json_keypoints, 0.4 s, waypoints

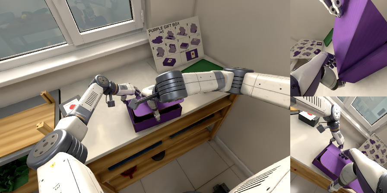R 471 45 1011, 1 0 -100, 100 1 1, 96, tips 15 -12 123, 21 106 124, 4 106 126, -13 107 122, -28 104 102. L 660 73 893, 14 -14 -98, 6 99 -14, 50, tips 15 -14 124, 21 -79 125, 4 -79 125, -12 -80 122, -28 -82 109. Base. Camera 157 179 1440, 65 -24 -72, -43 -90 -9
{"right": {"points": [469.8, 44.5, 1130.8, 413.4, 44.3, 1010.0, 529.4, 45.6, 1011.6], "thumb": [14.9, -12.4, 122.9], "index": [21.3, 105.7, 123.9], "middle": [3.6, 106.1, 125.5], "ring": [-12.9, 106.9, 121.5], "little": [-27.8, 104.4, 102.2]}, "left": {"points": [643.2, 89.8, 1010.1, 662.5, 107.0, 887.9, 658.0, 38.1, 897.3], "thumb": [14.7, -14.3, 123.9], "index": [20.8, -78.8, 125.3], "middle": [3.7, -79.1, 124.8], "ring": [-12.5, -80.0, 121.6], "little": [-27.6, -82.0, 109.4]}, "base": [0.0, 0.0, 0.000]}

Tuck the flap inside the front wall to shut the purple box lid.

{"right": {"points": [495.0, 42.8, 1129.3, 427.8, 43.2, 1014.2, 543.4, 43.4, 1005.2], "thumb": [15.3, -11.6, 123.0], "index": [21.5, 106.0, 124.3], "middle": [3.6, 106.0, 125.6], "ring": [-12.8, 106.8, 121.6], "little": [-27.7, 104.7, 102.3]}, "left": {"points": [642.7, 90.0, 1009.8, 662.9, 107.2, 887.5, 658.2, 37.3, 897.4], "thumb": [14.5, -14.2, 123.9], "index": [21.1, -79.1, 125.2], "middle": [4.4, -79.3, 124.8], "ring": [-12.5, -80.3, 121.7], "little": [-27.1, -82.4, 108.8]}, "base": [0.0, 0.3, 0.000]}
